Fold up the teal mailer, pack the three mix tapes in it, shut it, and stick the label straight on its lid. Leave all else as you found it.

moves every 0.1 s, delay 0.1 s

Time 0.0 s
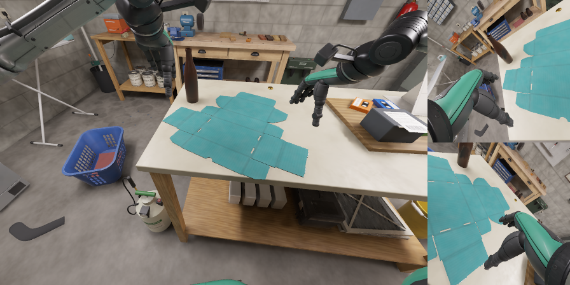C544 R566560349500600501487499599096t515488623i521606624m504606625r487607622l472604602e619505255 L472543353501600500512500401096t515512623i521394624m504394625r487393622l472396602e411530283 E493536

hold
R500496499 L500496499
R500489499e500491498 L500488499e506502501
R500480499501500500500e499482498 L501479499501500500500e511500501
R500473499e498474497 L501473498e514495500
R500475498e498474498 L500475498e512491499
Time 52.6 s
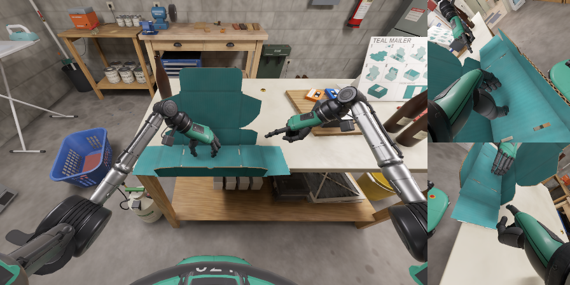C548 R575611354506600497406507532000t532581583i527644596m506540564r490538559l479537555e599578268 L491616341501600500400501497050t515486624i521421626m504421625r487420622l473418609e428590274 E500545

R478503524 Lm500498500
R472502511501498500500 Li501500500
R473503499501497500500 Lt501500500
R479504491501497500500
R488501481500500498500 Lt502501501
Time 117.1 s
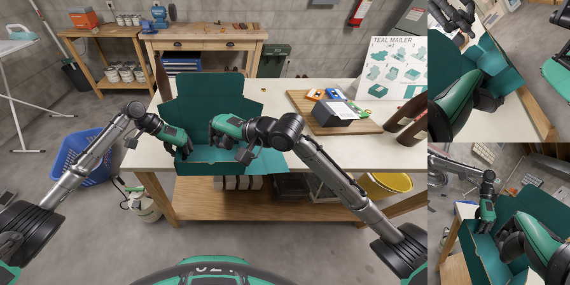C548 R498587329464591519433461562000t521544580i517547624m506544574r490541566l478539560e593589259 L469615337501600500400501499005t515461623i521441625m504441623r488440621l473440609e408584268 E500545

R481502496508488499500
R473503495507497501500
R464506494505505503500
R459508493504511504500
R461509496503512504500
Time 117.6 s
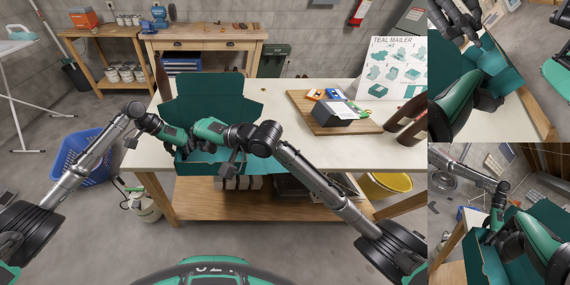C548 R485589327462589527428454552000t521544580i517547624m506544574r490541566l478539560e587591261 L469615337501600500400501499005t515461623i521441625m504441623r488440621l473440609e408584268 E500545

R468510500502508503500
R479513502501504501500
R489515502
R497517501
R500517500
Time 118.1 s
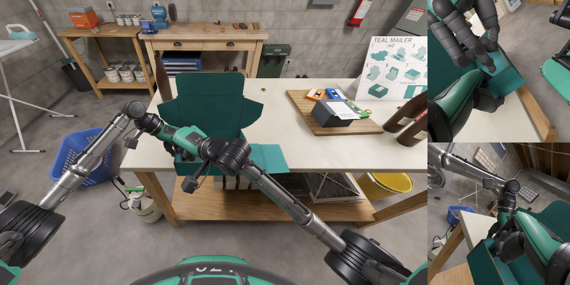C548 R473595327463587532435451557000t521544580i517547624m506544574r490541566l478539560e573598258 L469615337501600500400501499005t515461623i521441625m504441623r488440621l473440609e408584268 E500545

R500514499
R500513500
R500513501
Ri500499500
hold
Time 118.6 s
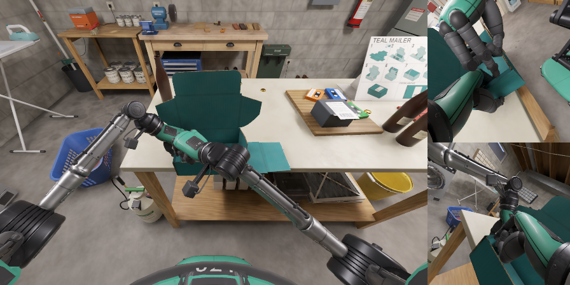C548 R472598327461586533435449556000t521544580i517550625m506544574r490541566l478539560e574599256 L469616338501600500400501499006t514462623i521442625m504441623r488440621l473440609e408584269 E500545

Ri500497499
Ri501496499 Li500504499m501503499
Ri501495498 Lt501496499i500502500m500501500
Ri501494498 Lt501500500i499500500m499500500
L501500501t500501500i500499500m500499500r500499500l500499500
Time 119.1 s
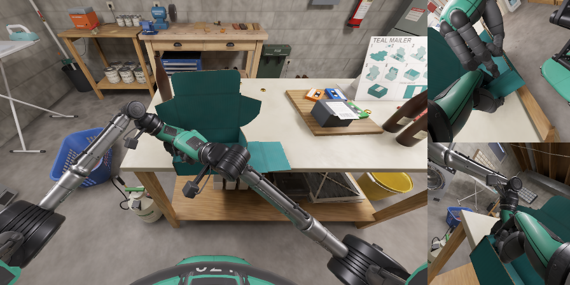C548 R472598327461586534435448556000t521544580i517551626m506544574r490541566l478539560e574599256 L469615338501600500400501499006t514463623i521441625m504441623r488440621l473440609e408584269 E500545

Ri501495498 Lt500501500i500498500m500498500r500498500l500498500
R500512502i501495498 Lt500502500i500497500m500497500r500497500l500497500
Ri501494498 Lt500502500i500497500m500497500r500496500l500496500
Lt501507500i500495500m500495501r500495500l500492500
Ri501493498 Lt501507500i500495500r500496501
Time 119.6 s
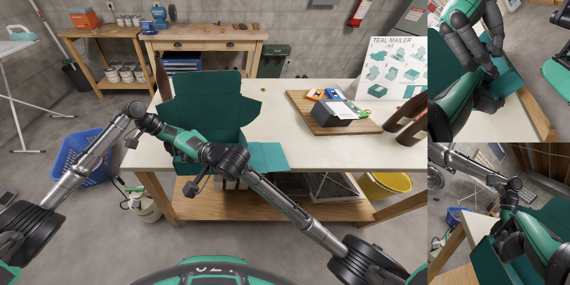C548 R472598327461586534436448556000t521544580i517551625m506544574r490541566l478539560e574599256 L470615338501600500400501499014t514466624i520438625m503438623r488436621l473436609e408584269 E500545

Lm500496501
Ri501491497 Lt501503501
Ri502491497
Ri502491497
Lm501499501
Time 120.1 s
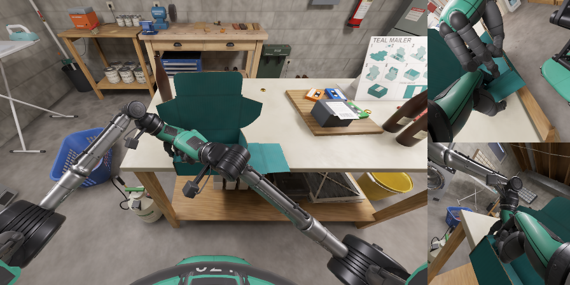C548 R472598328461586534436448556000t521544580i517550625m506544574r490541566l478539560e574599256 L470615338501600500400501499025t515474624i520433625m503433625r488432622l473430609e408584269 E500545

Ri501491497 Li501499500
hold
L500500501
Ri502491497
hold
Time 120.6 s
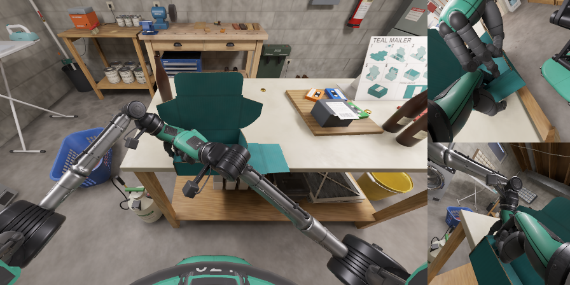C548 R472597328461586534436448556000t521544580i517549625m506544574r490541566l478539560e574599256 L470615338501600500400501499026t515474625i521433625m504432626r488432622l473430609e408584269 E500545

hold
hold
Ri500493497
L498501502
Ri501492497
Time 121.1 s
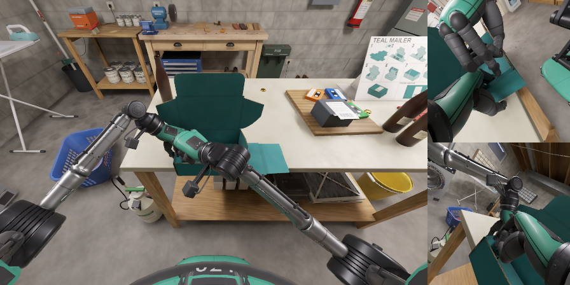C548 R472598327461586534436448556000t521544580i517546624m506544574r490541566l478539560e574599256 L470615338501600500400501499026t515474625i521432625m504432626r488432622l473430609e408584269 E500545

hold
hold
Ri501495498
R501509501
R501498502i500495498
